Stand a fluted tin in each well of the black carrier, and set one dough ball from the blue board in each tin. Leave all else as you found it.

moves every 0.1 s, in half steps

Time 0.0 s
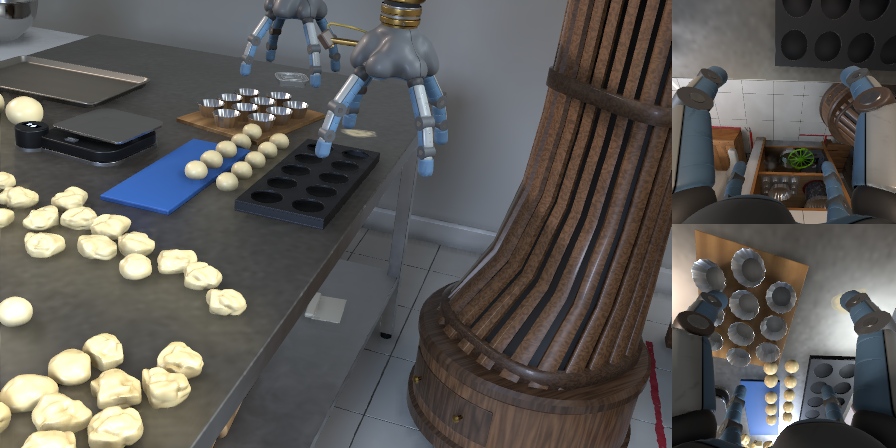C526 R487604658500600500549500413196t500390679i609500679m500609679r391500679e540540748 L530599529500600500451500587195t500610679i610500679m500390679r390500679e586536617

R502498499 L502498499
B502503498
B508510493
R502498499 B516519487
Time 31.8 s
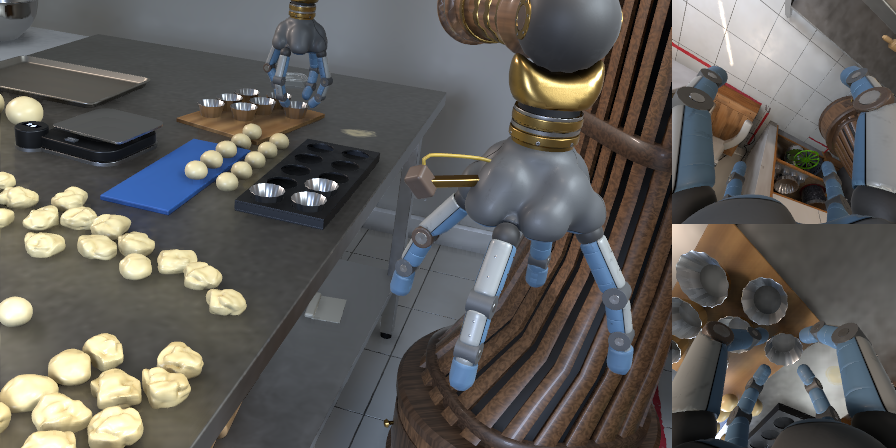C526 R490626675500600500587500450068t500457679i543500679m500544679r457500679e565523740 L551599403500600500414500550195t500610679i610500679m500390679r390500679e552533507

R502516500
R502504500
hold
hold
Rt500505500i495500500m500494500r505500500
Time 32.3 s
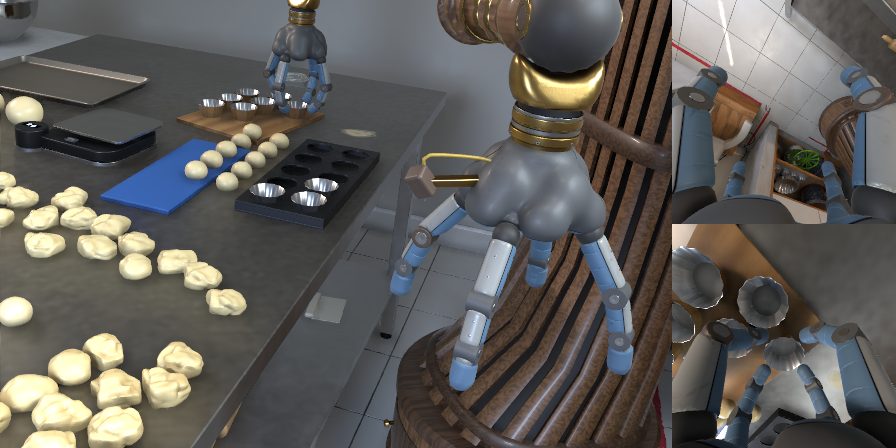C526 R491629675500600500587500450068t500457679i543500679m500544679r457500679e565524740 L551599403500600500414500550195t500610679i610500679m500390679r390500679e552533507

hold
Rt500505500i495500500m500494500
Rt500501500i499500500m500499500r501500500
Rt500502499i495500498m500495498r504500498
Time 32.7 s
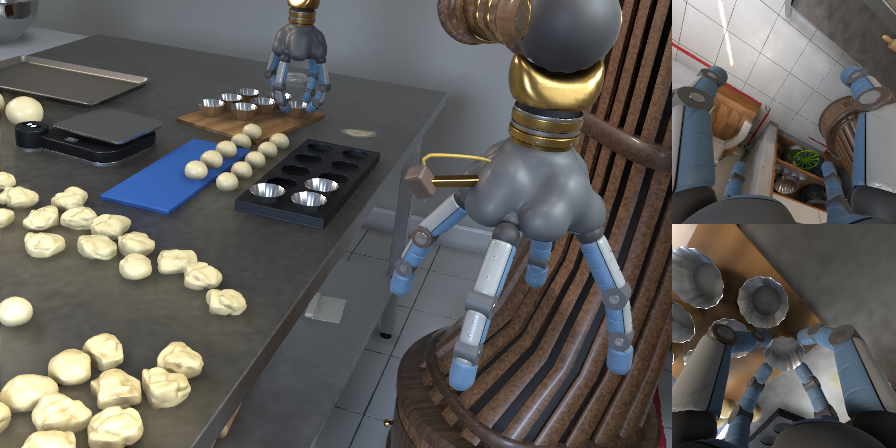C526 R490629675500600500587500450058t500461679i540500679m500539679r460500679e565524740 L551599403500600500414500550195t500610679i610500679m500390679r390500679e552533507

Rt500504498i492500497m500492497r507500497
R502486498
R502462498
R502448480498502500500
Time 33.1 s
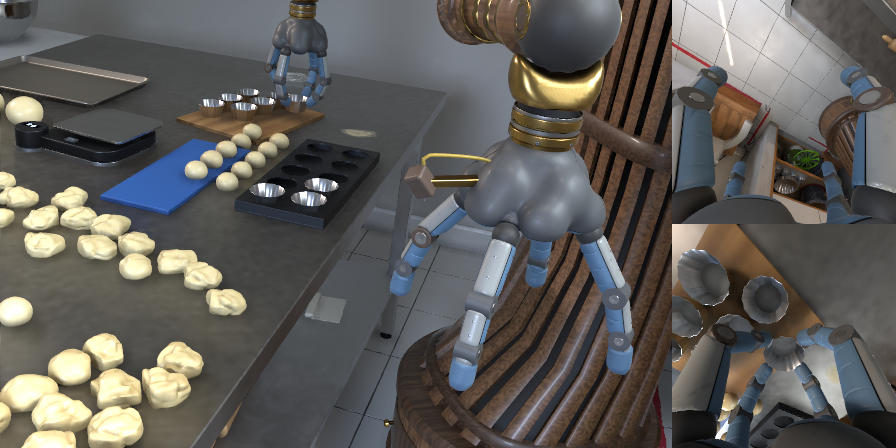C526 R490623675500600500586500450055t500462678i539499679m500537679r461499678e565522741 L551599403500600500414500550195t500610679i610500679m500390679r390500679e552533507

R501448450498508500500m500494498
R501460424500512500500r506501498
R499476404502514500500
R500490394500516500500e453544439
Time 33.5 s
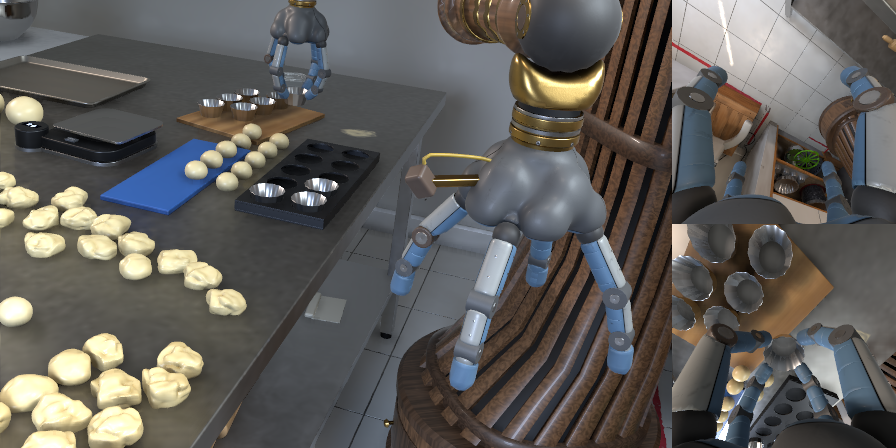C526 R490616656500600500581500442055t500462678i539499679m500537679r461500678e558525736 L551599403500600500414500550195t500610679i610500679m500390679r390500679e552533507

R502496394500516500500e457548433
R502498396500516500500
R501498396500516500500
R502500394500514500500
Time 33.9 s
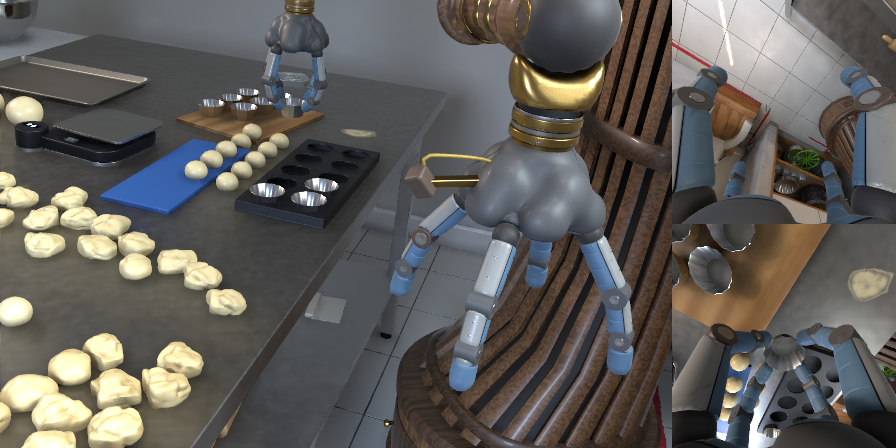C526 R490616633501600500573500432055t500462678i539499679m500537679r461500678e549534721 L551599403500600500414500550195t500610679i610500679m500390679r390500679e552533507

R501498394500514502500
R501498396500516502500
R501498396498516502500
R501500396498514502500
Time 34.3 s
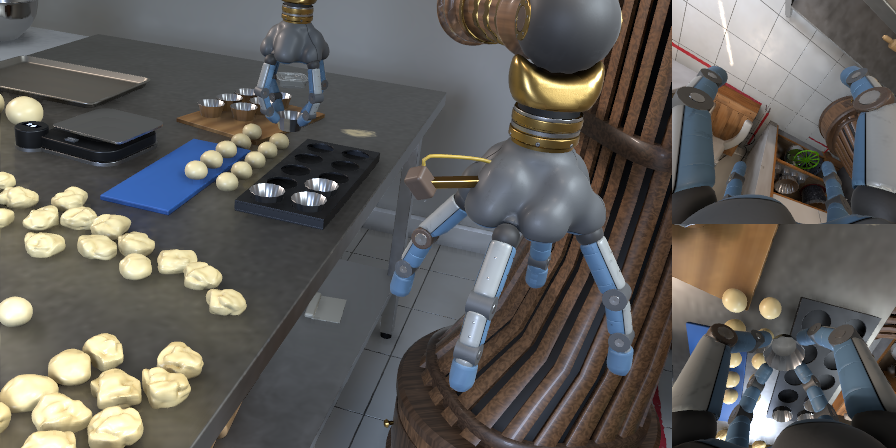C526 R490616609500600500564500424055t500462678i539499679m500537679r461500678e540541703 L551599403500600500414500550195t500610679i610500679m500390679r390500679e552533507

R499500396500514502500
R501498396500516500500
R501498396498516502500
R501504396498516502500
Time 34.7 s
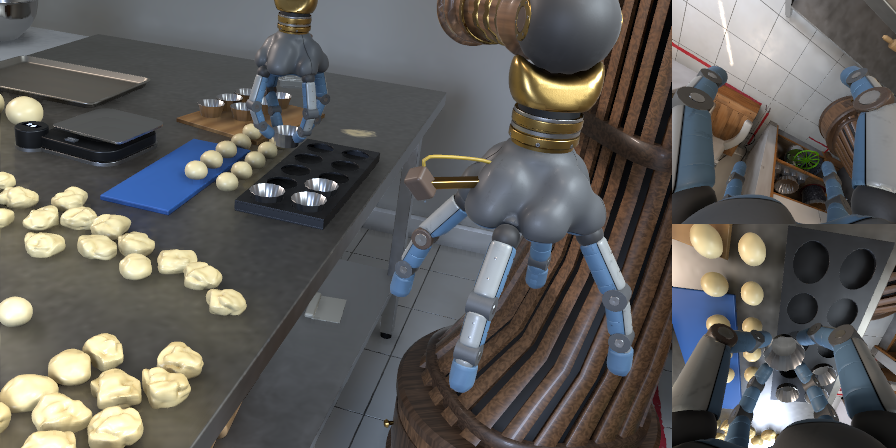C526 R490616585500600501555500416055t500462678i539499679m500537679r461500678e533545683 L551599403500600500414500550195t500610679i610500679m500390679r390500679e552533507

R499508398498516502500
R501522410498514502500
R501540428498510502500
R501550454498508502500
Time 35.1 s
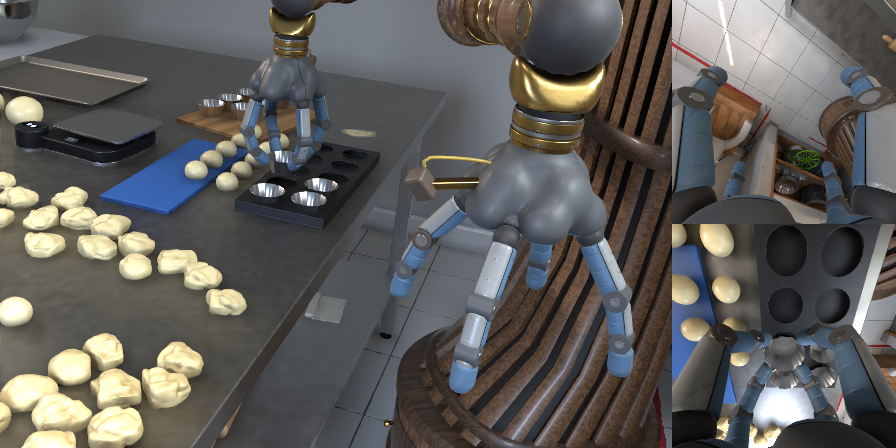C526 R490623566501600501546501411055t500462678i539499679m500537679r461500678e529546664 L551599403500600500414500550195t500610679i610500679m500390679r390500679e552533507

R498550482
R500536500
R500514506
hold
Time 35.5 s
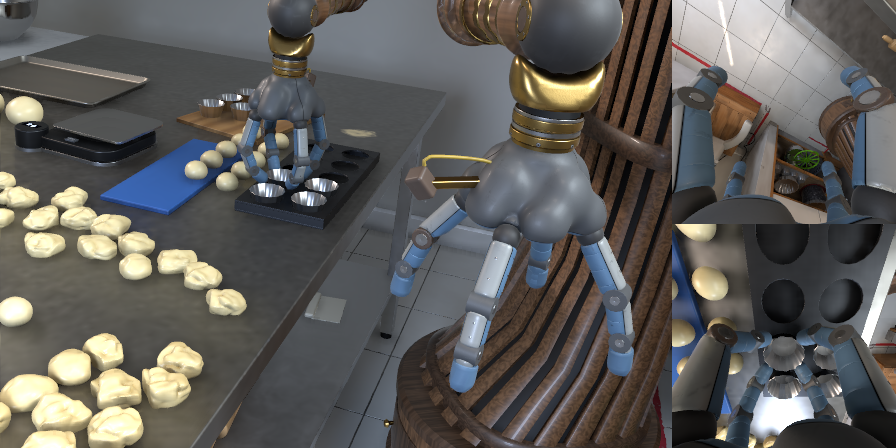C526 R489630565500600500545500411055t500462678i539499679m500537679r461500678e530548661 L551599403500600500414500550195t500610679i610500679m500390679r390500679e552533507

hold
hold
Rt500502499i496501499m500497499r503500499
R502500502t500499500i499500500m500499500r501500500
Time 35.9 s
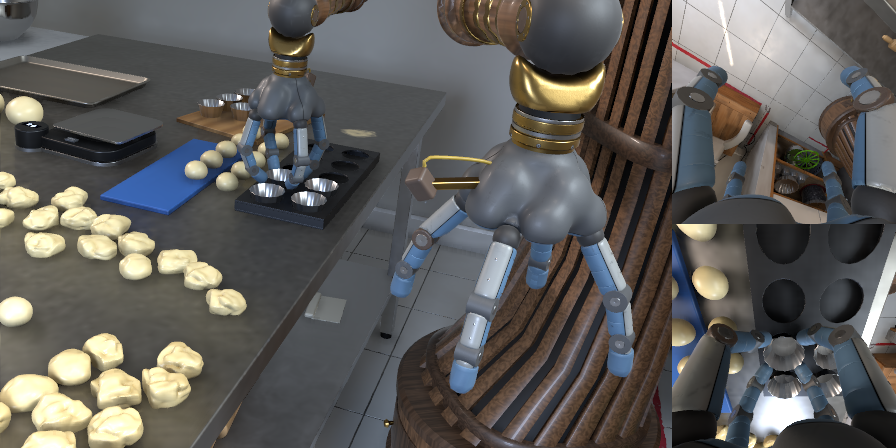C526 R489630565500600500545500411056t500462678i539500679m500537679r461499678e530548661 L551599403500600500414500550195t500610679i610500679m500390679r390500679e552533507

Ri501500500m500501500r499500500
R502498502t500498500i502500500m500502500r498500500
R500494502t500498500i502500500m500502500r498500500
R500488502t500497500i503500500m500503500r497500500
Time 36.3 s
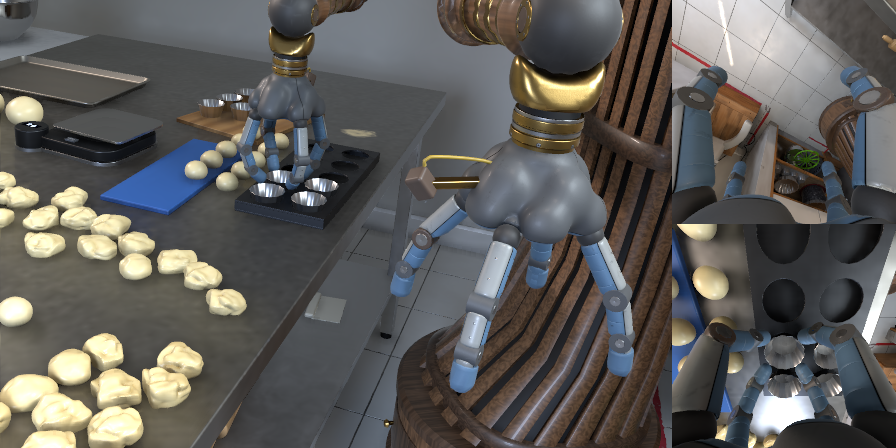C526 R489629565500600500545500411060t500460678i541499679m500540679r459499678e530548661 L551599403500600500414500550195t500610679i610500679m500390679r390500679e552533507

R500470504m500504500e486488504
R498454510t500498500
R488448534
R475454560t500499501
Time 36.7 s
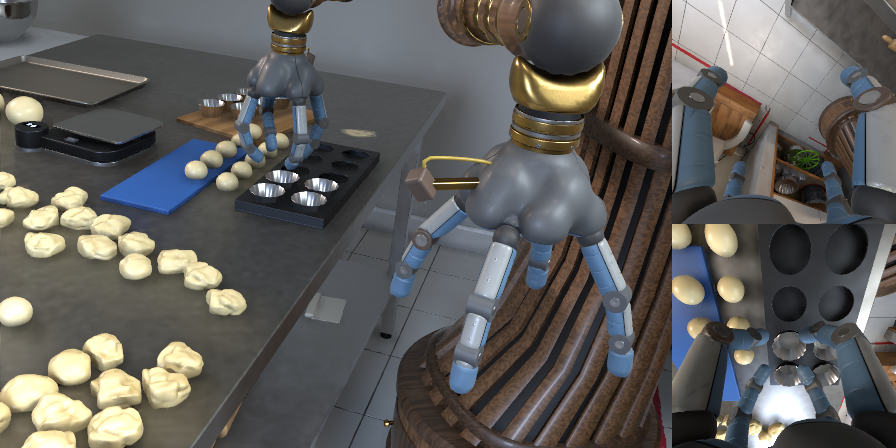C526 R487620570499600500545500411066t500457678i543499679m500543679r457499678e529546665 L551599403500600500414500550195t500610679i610500679m500390679r390500679e552533507

R465470582m500501500
R459488593500502500500t500499500r499501500
R457498599e507490560
R457502597e505486558
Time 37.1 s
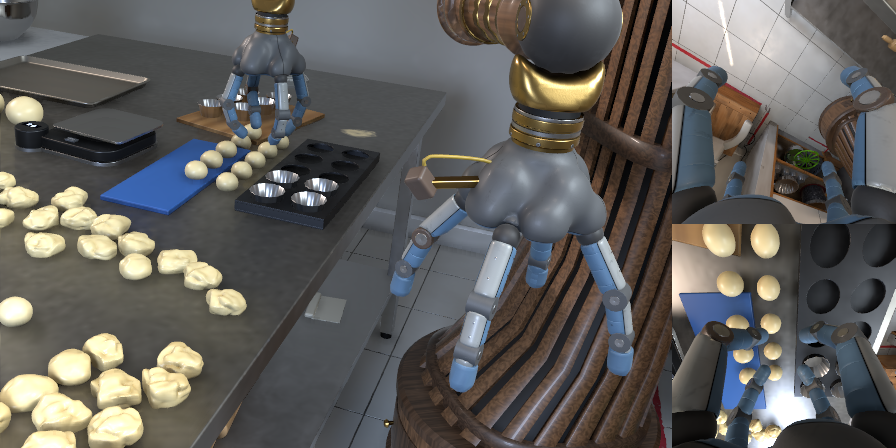C526 R478617590499600500544500410068t500456679i543499679m500544679r456500679e531544679 L551599403500600500414500550195t500610679i610500679m500390679r390500679e552533507

R457502597e505488552
R455502597500502500500e507488550
R457502597
R459502597502502500500
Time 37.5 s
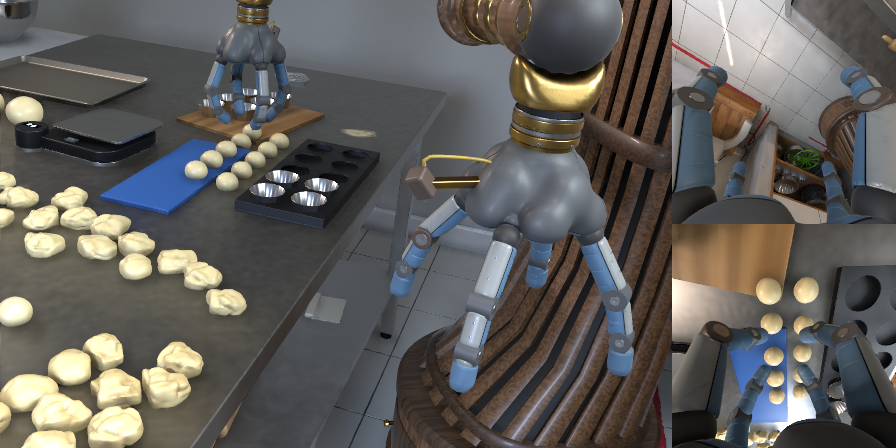C526 R468618612499600499544500410068t500456679i543499679m500544679r456500679e534542692 L551599403500600500414500550195t500610679i610500679m500390679r390500679e552533507

R457502597502502500500
R455502597
R457502597500502500500
R457502597
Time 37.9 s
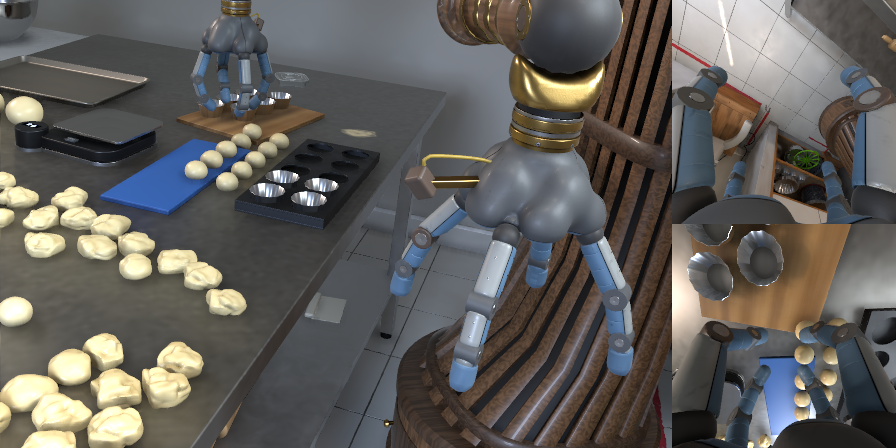C526 R457619634500600500542500409068t500456679i543499679m500544679r456500679e536539701 L551599403500600500414500550195t500610679i610500679m500390679r390500679e552533507

R457502597e496476530
R457502595500502500500e492474528
R459502593e492478522
R461502587502502502500e492480518
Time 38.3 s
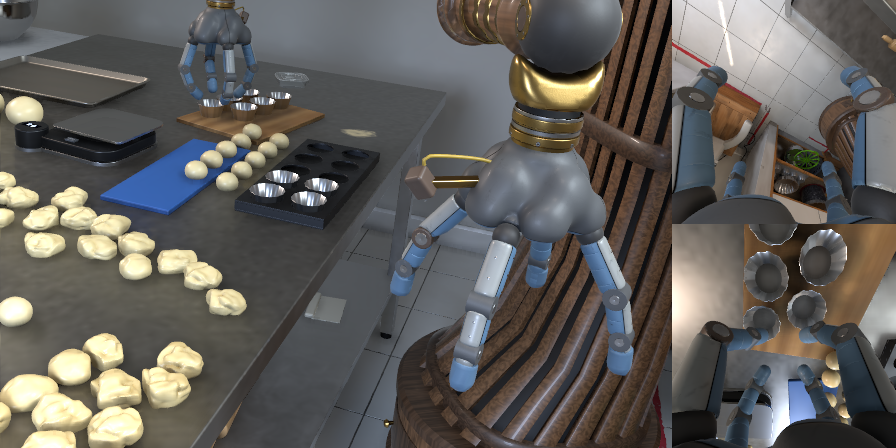C526 R447620655500600499542499409068t500456679i543499679m500544679r456500679e536534708 L551599403500600500414500550195t500610679i610500679m500390679r390500679e552533507

R469500570502502502500
R479498548
R492500524
R500498508
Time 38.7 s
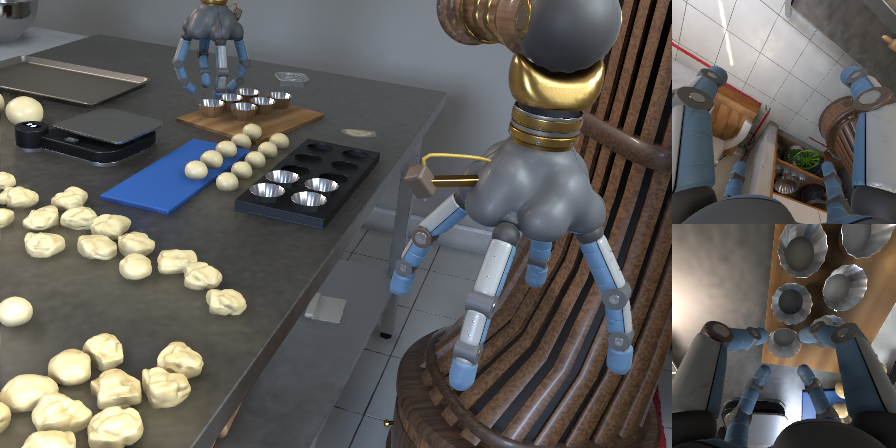C526 R443620664500600500541500409068t500456679i543499679m500544679r456500679e535532711 L551599403500600500414500550195t500610679i610500679m500390679r390500679e552533507

hold
hold
R502516500
R502534500
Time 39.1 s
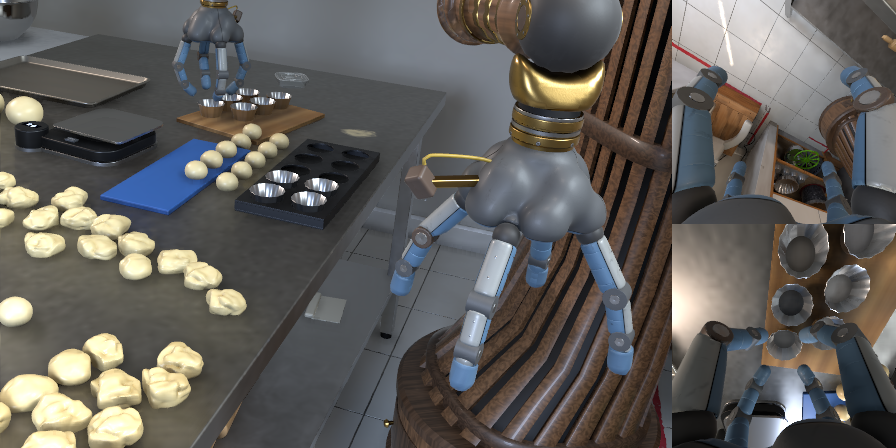C526 R443623664500600500541500409068t500456679i543499679m500544679r456500679e536532710 L551599403500600500414500550195t500610679i610500679m500390679r390500679e552533507

R502538498
R500532498
R500518500
hold
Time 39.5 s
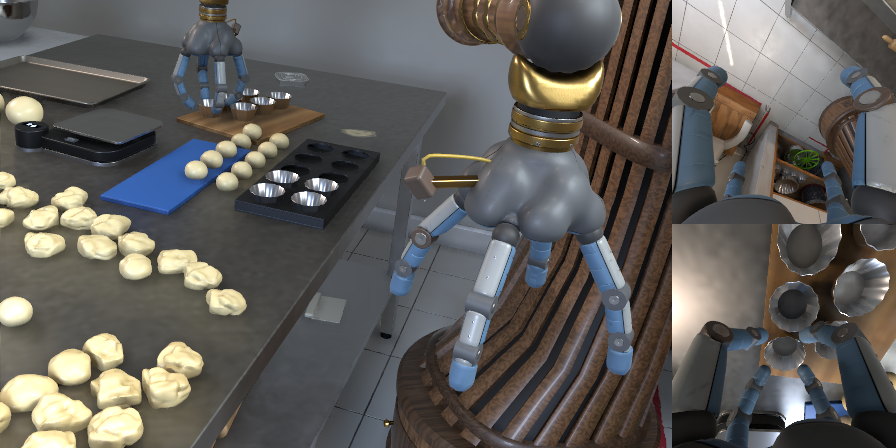C526 R443629663500600500541500409068t500456679i543499679m500544679r456500679e535534707 L551599403500600500414500550195t500610679i610500679m500390679r390500679e552533507

hold
R504498500
hold
hold
Rt500504500i495501500m500494500r504500500
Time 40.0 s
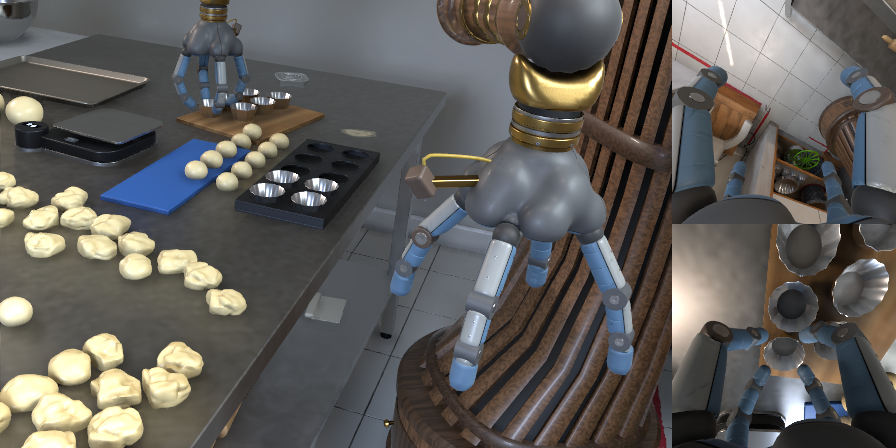C526 R443629663500600500541500409068t500456679i543499679m500544679r456500679e536535708 L551599403500600500414500550195t500610679i610500679m500390679r390500679e552533507

hold
Rt500504500i495500500r504500500
Rt500504501i496500500m500496500r504500501
Rt500501500i499500499m500499499r500499500
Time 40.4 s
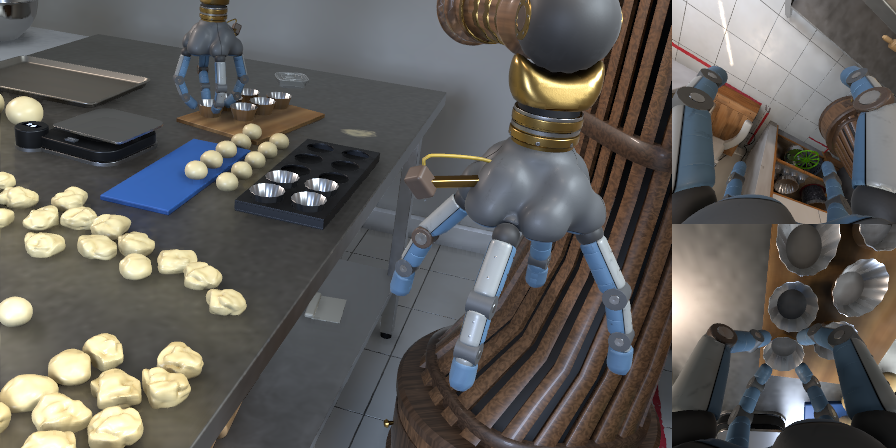C526 R443629663500600500541500409057t500462679i539500679m500538679r460500679e536535708 L551599403500600500414500550195t500610679i610500679m500390679r390500679e552533507

Rt500502499i494500498m500495498r504500498
Rt500503498i492500497m500492497r507500497
hold
R502484500m500494498
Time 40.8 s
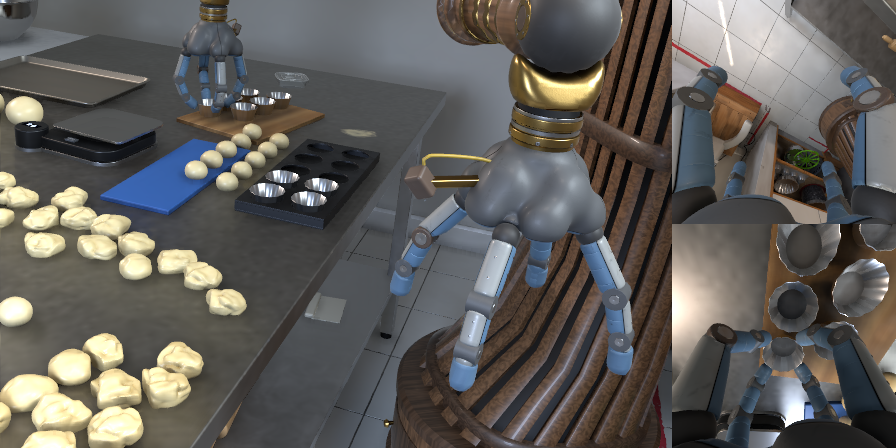C526 R443629663500600500541500409055t500462678i538499679m500536678r460500678e536535708 L551599403500600500414500550195t500610679i610500679m500390679r390500679e552533507

R504462498
R514448484
R535446460e502494510
R551458439e506502504
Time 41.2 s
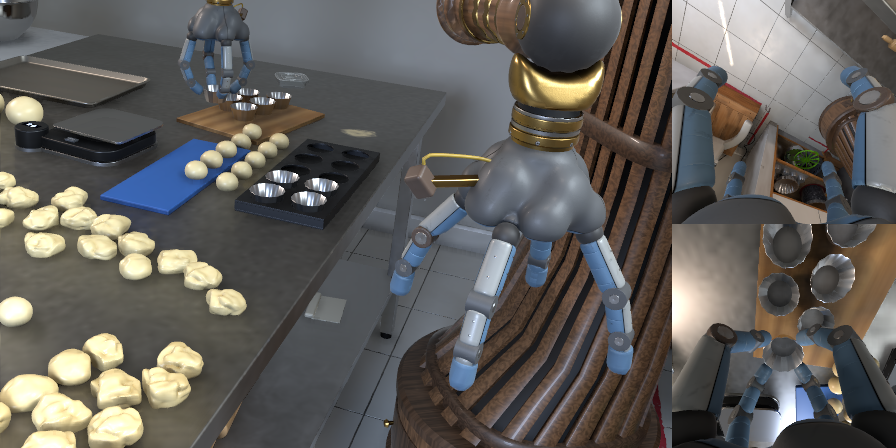C526 R448618658499600500541501409055t500462678i538499679m500536678r460500678e537533711 L551599403500600500414500550195t500610679i610500679m500390679r390500679e552533507

R561476425500498498500
R569490417
R569496415
R569498417500498500500
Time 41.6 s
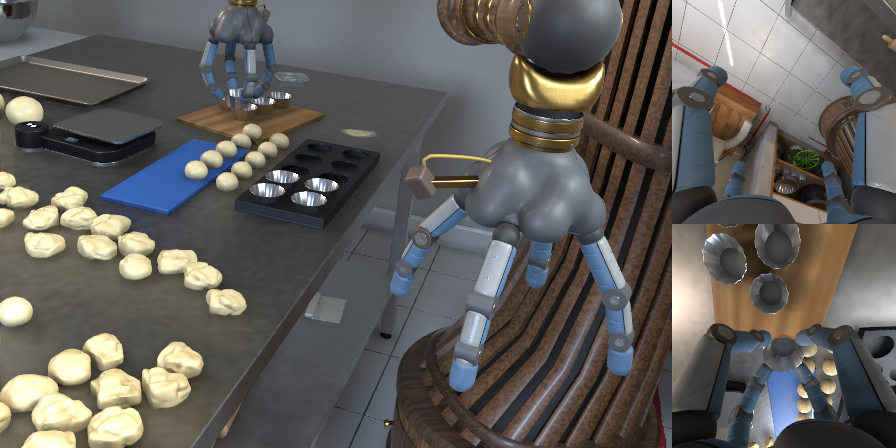C526 R462616639499600500542501409055t500462678i538499679m500536678r460500678e541538709 L551599403500600500414500550195t500610679i610500679m500390679r390500679e552533507

R569500417
R569500417
R569500417498498498500
R569498419e498518466
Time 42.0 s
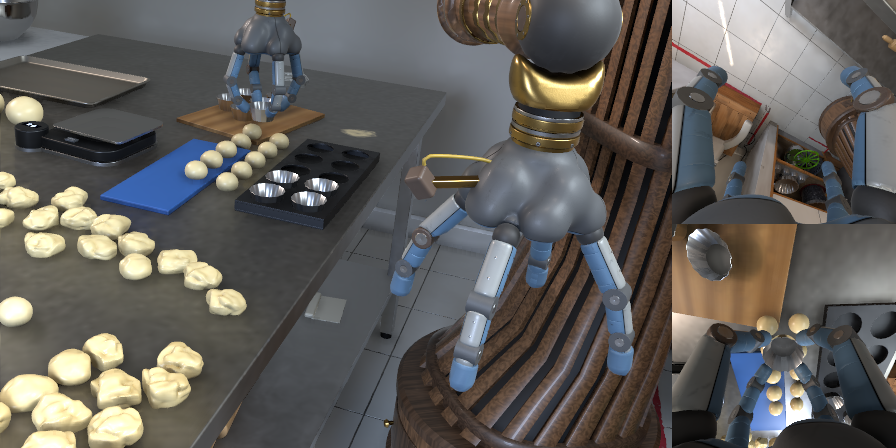C526 R477616621499600500543500410055t500462678i538499679m500536678r460500678e544545702 L551599403500600500414500550195t500610679i610500679m500390679r390500679e552533507

R569500419
R567500417500498500500
R569500417
R569498419
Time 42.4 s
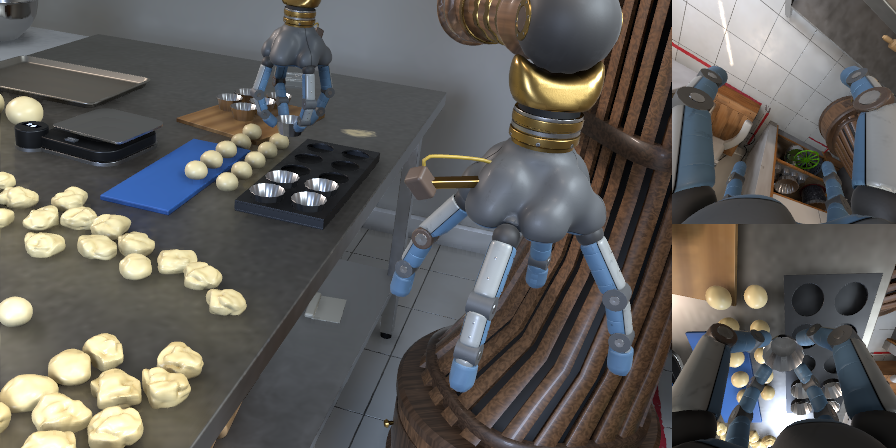C526 R492616602499600500544501410055t500462678i538499679m500536678r460500678e545549694 L551599403500600500414500550195t500610679i610500679m500390679r390500679e552533507

R569500419500498498500
R567502419
R567508419498498500500
R561522427498498500500
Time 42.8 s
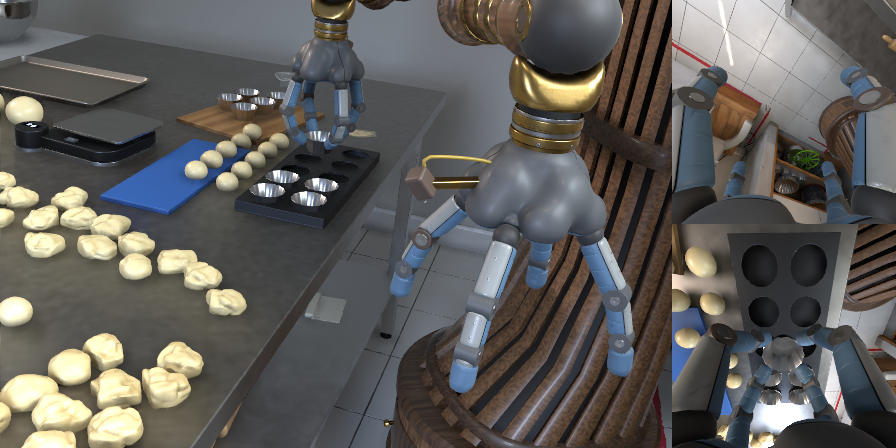C526 R507618583500600500545500411055t500462678i538499679m500536678r460500678e545554682 L551599403500600500414500550195t500610679i610500679m500390679r390500679e552533507

R551542443
R535552462
R514550486
R504536500
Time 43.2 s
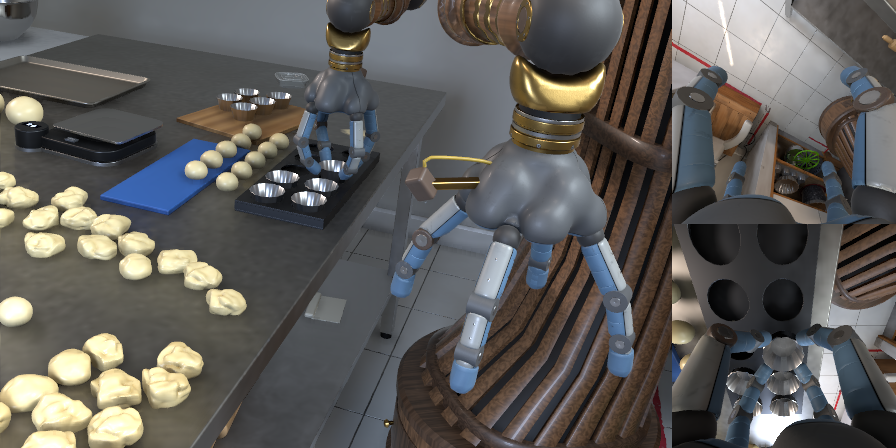C526 R513629576500600501545500411055t500462678i538499679m500536678r460500678e548557675 L551599403500600500414500550195t500610679i610500679m500390679r390500679e552533507

hold
hold
hold
hold
R500500502
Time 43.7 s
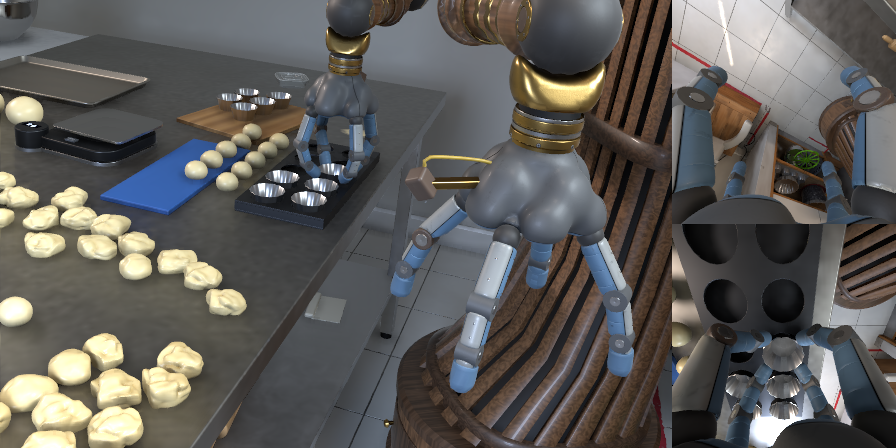C526 R513629576500600500545500411055t500462678i538499679m500536678r460500678e548558675 L551599403500600500414500550195t500610679i610500679m500390679r390500679e552533507

Ri495500498m500496499r505500499
Rt500501500i498500500m500499500r502500500
R502500502t500499500i501500500m500501500r499500500
Rt500498500m500501500
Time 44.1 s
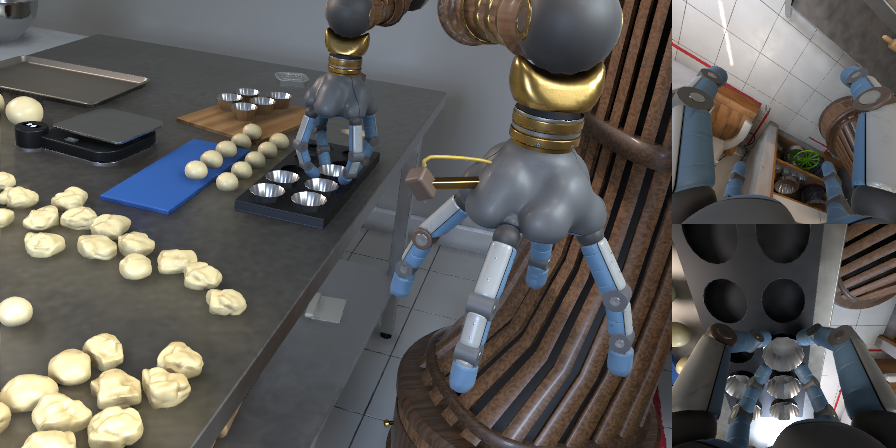C526 R513630576500600500545500411057t500461679i539499679m500538679r459500679e548558675 L551599403500600500414500550195t500610679i610500679m500390679r390500679e552533507

R502496502t500498500i502500500m500502500r498500500
R502494502t500497500i503500500m500502500r497500500
R502490504m500503500
R500470504t500498500i504500500m500504500r499500500
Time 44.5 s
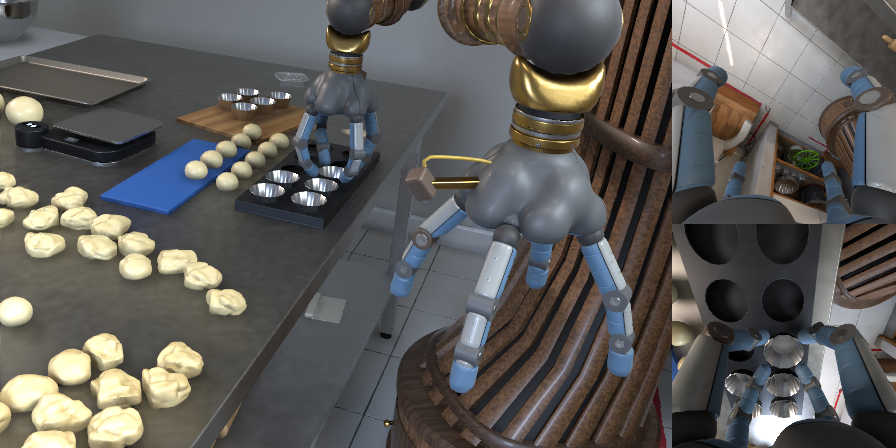C526 R513628577500600500545500411063t500458679i541499679m500540679r457500679e548558675 L551599403500600500414500550195t500610679i610500679m500390679r390500679e552533507

R496452510
R482448534500504500500t500499500m500503500
R467456562500508500500
R457474581500510500500
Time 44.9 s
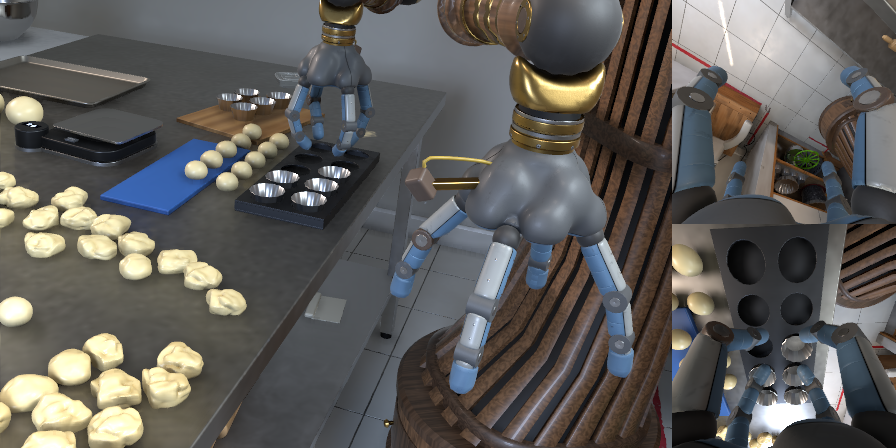C526 R508618586500600500542500409067t500457679i544499679m500544679r457500679e547556681 L551599403500600500414500550195t500610679i610500679m500390679r390500679e552533507

R449488591500510500500i500501500
R445498595500510500500
R447502595502512498500
R447504595502512498500
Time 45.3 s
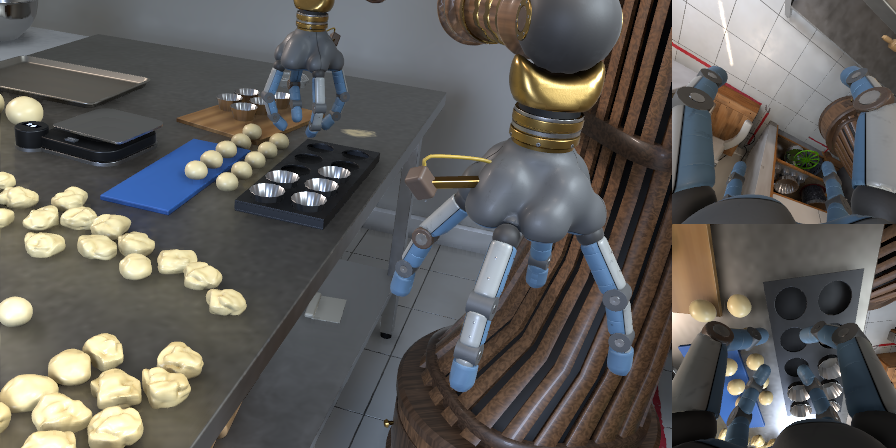C526 R495618607500600500534500406068t500457679i544500679m500544679r457500679e550552694 L551599403500600500414500550195t500610679i610500679m500390679r390500679e552533507

R447504593500512500500
R445504595500512502500
R447502595502512500500
R447502595502510500500
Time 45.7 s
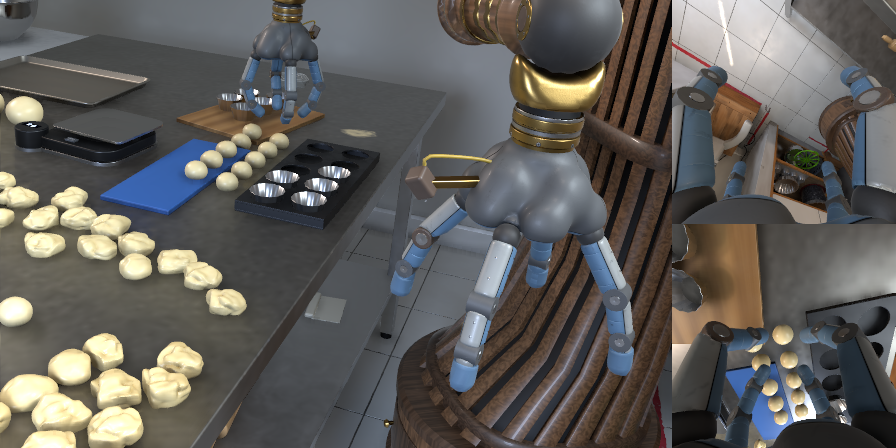C526 R483619628500600500525500403068t500457679i544500679m500544679r457500679e553549704 L551599403500600500414500550195t500610679i610500679m500390679r390500679e552533507

R447502595500510500500
R447504593500512500500
R445502593500512502500
R449502591500512502500
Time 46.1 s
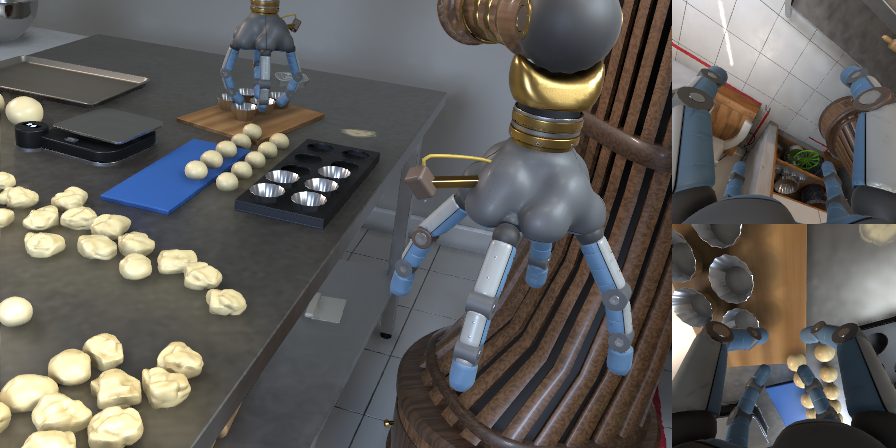C526 R470620648500600499517499401068t500457679i544500679m500544679r457500679e554545711 L551599403500600500414500550195t500610679i610500679m500390679r390500679e552533507

R451502587502510502500
R461502569502508500500
R473500548500506500500
R488498524500504502500
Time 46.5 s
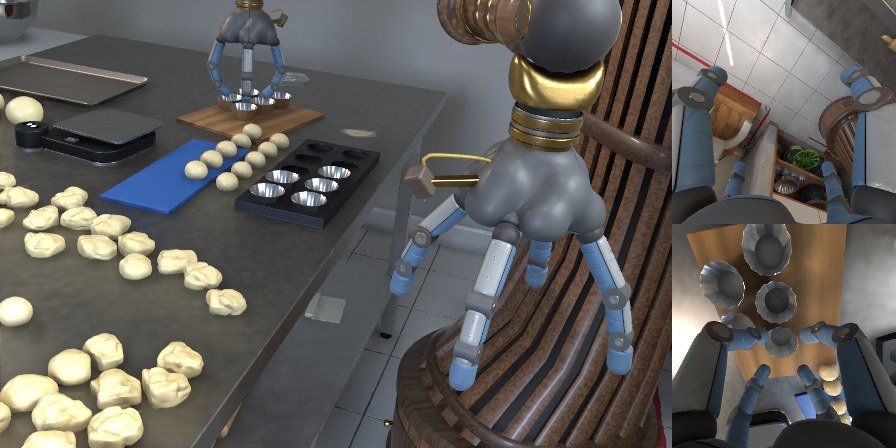C526 R462620662501600500511499401068t500457679i544500679m500544679r457500679e552541715 L551599403500600500414500550195t500610679i610500679m500390679r390500679e552533507

hold
R504498500
hold
R502502500
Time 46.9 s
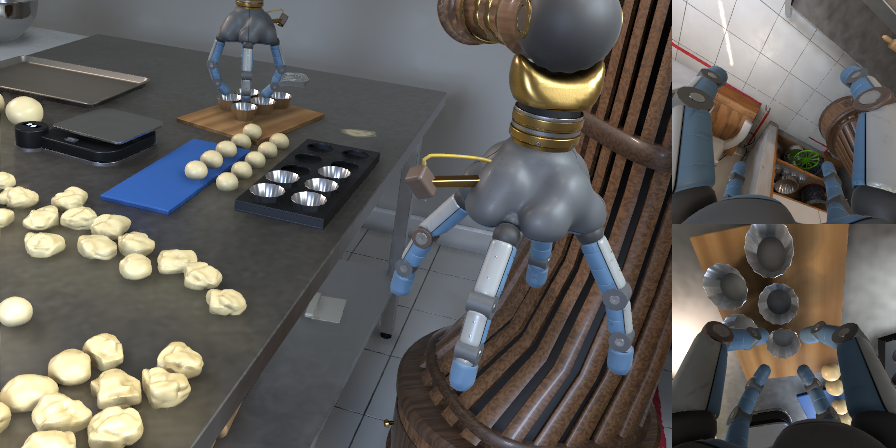C526 R462620662500600500510500401068t500457679i544500679m500544679r457500679e553541715 L551599403500600500414500550195t500610679i610500679m500390679r390500679e552533507

R500516500
R500532500
R500536500
R500532500
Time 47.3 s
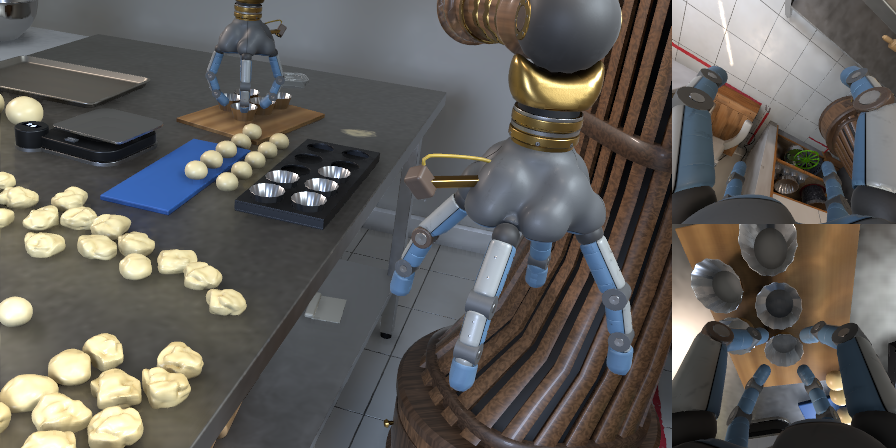C526 R462627663500600500510500401068t500457679i544500679m500544679r457500679e553543713 L551599403500600500414500550195t500610679i610500679m500390679r390500679e552533507

R502518500
hold
hold
Rt500502500i497500500m500497500r503500500
Rt500504500i494500500m500495500r505500500
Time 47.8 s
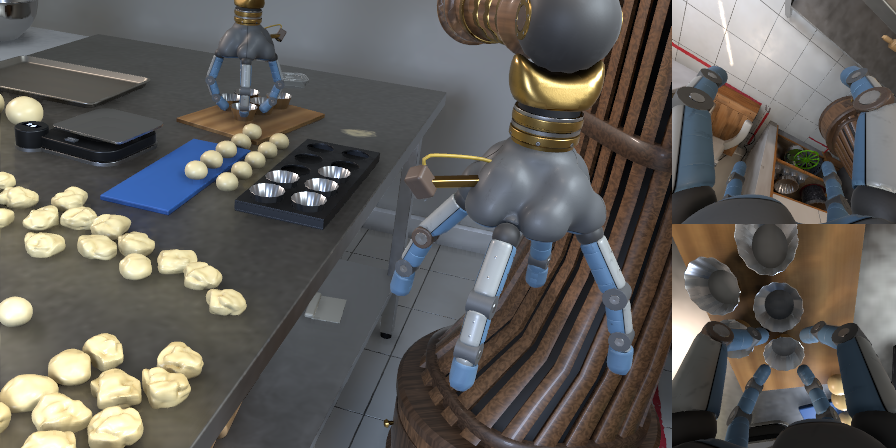C526 R462629662500600500510500401067t500457679i543500679m500543679r457500679e553544713 L551599403500600500414500550195t500610679i610500679m500390679r390500679e552533507

Rt500504500m500495500r505500500
Rt500504500i494500500m500495500r505500500
Rt500502500i499500500m500499500r501500500
Rt500503499i495500498m500495498r505500498
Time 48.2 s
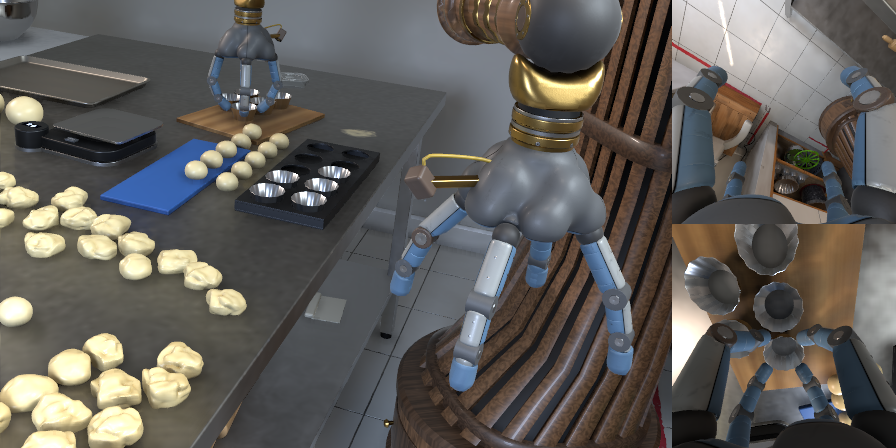C526 R462629662500600500510500401060t500460679i538500679m500540679r461500679e553544713 L551599403500600500414500550195t500610679i610500679m500390679r390500679e552533507

R502496500t500504498i493500497m500492497r507500497
R502476500e488488508
R504454494t500504498
R514446468500496500500
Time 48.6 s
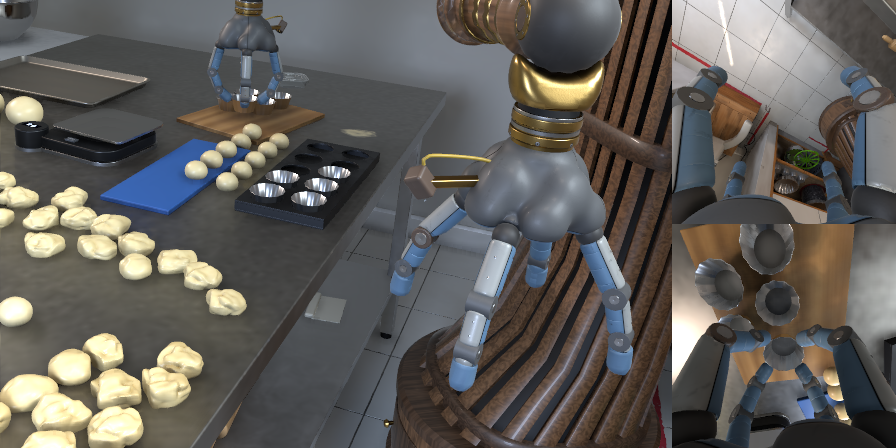C526 R462622661500600500511500401058t500461678i537500679m500538679r462500678e552542715 L551599403500600500414500550195t500610679i610500679m500390679r390500679e552533507

R527452440502492500500
R535466418502488500500
R539482407500486500500
R543494403500488498500
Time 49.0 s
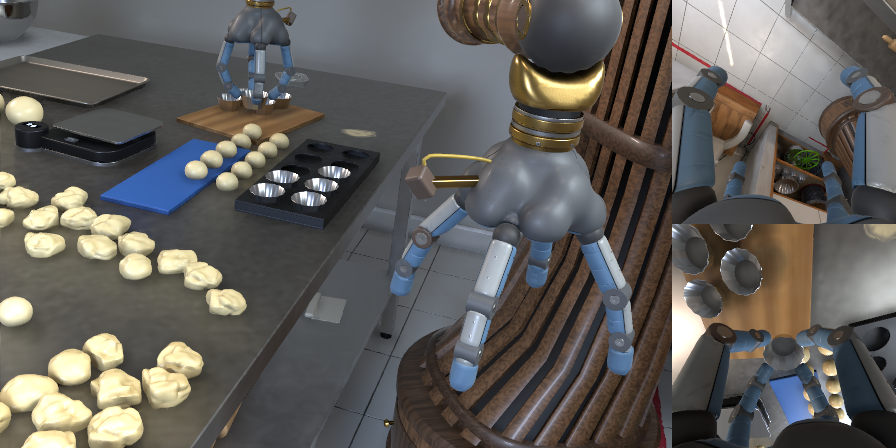C526 R470616642499600501520501402058t500461678i537500679m500538679r462500678e550543711 L551599403500600500414500550195t500610679i610500679m500390679r390500679e552533507

R543498403500488498500
R541498403498486500500
R541498405498486500500
R543500405500488500500e473508454
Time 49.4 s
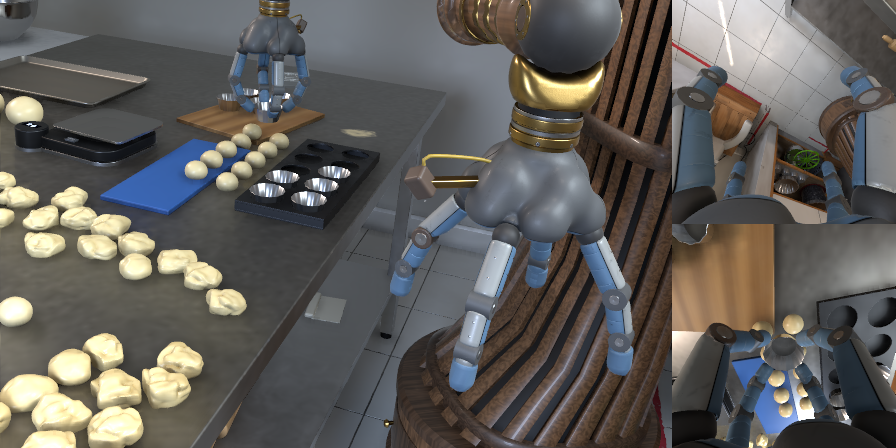C526 R479616621500600500529501404058t500461678i537500679m500538679r462500678e547546702 L551599403500600500414500550195t500610679i610500679m500390679r390500679e552533507

R543500405500488500500e471506450
R541500403498488500500e473508446
R541500403498488500500
R541506405498486500500
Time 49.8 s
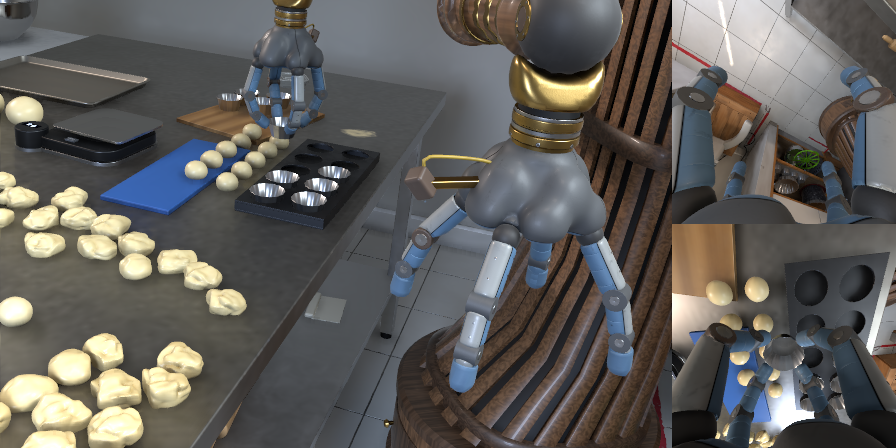C526 R488616599500600501538501408058t500461678i537500679m500538679r462500678e541548691 L551599403500600500414500550195t500610679i610500679m500390679r390500679e552533507

R541514409498486500500
R535532424498490500500
R525546442498492500500
R514550470
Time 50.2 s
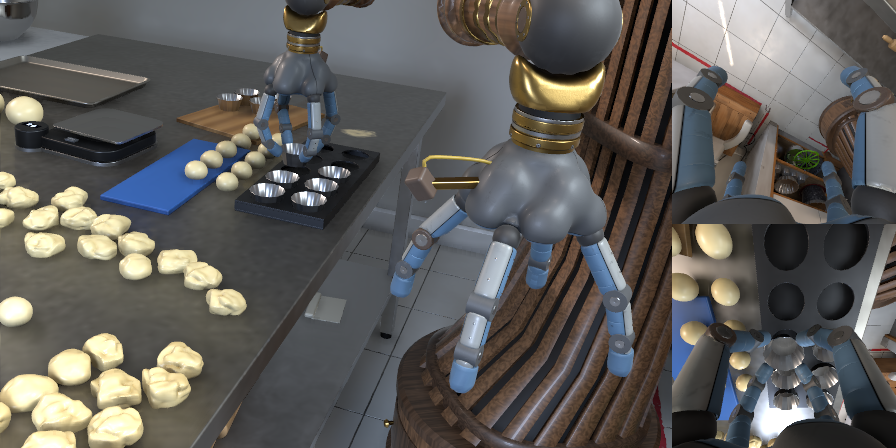C526 R495625583501600501545500411058t500461678i537500679m500538679r462500678e538550678 L551599403500600500414500550195t500610679i610500679m500390679r390500679e552533507

R506544494500498502500
R502526504
hold
hold
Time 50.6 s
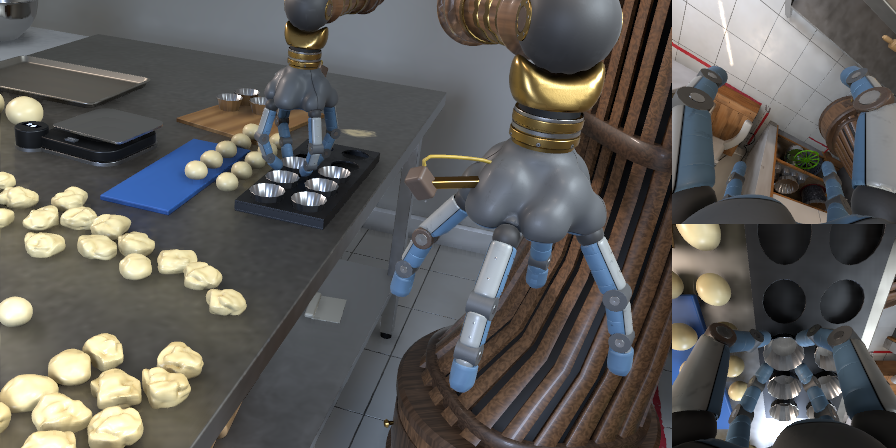C526 R495630583500600501546501411058t500461678i537500679m500538679r462500678e539552677 L551599403500600500414500550195t500610679i610500679m500390679r390500679e552533507

hold
R502500502t500503499i496500498m500495498r504500498
Rt500501500i499500500m500498500r502500500
Rt500499500i501500500m500501500r499500500
Rt500499500i501500500m500501500r499500500
